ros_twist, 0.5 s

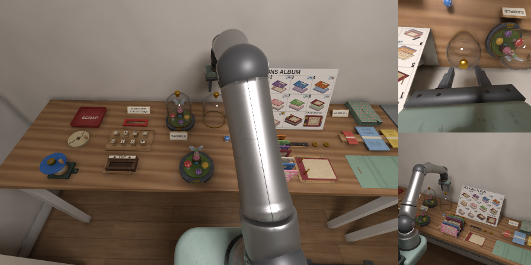R 707 70 213, 17 1 -99, -11 99 0, 50. Base. Head 0 52. Camera 8 150 767, 62 0 -78, 0 -100 0

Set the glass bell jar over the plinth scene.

twist: {linear: {x: 0.002, y: -0.004, z: -0.063}, angular: {x: 0.00, y: 0.00, z: 0.00}}
gripper: {position: 0.050}
cmd_vel: {linear: {x: 0.000, y: 0.000}, angular: {z: 0.000}}
head: {pan: 0.00, tilt: 0.00}
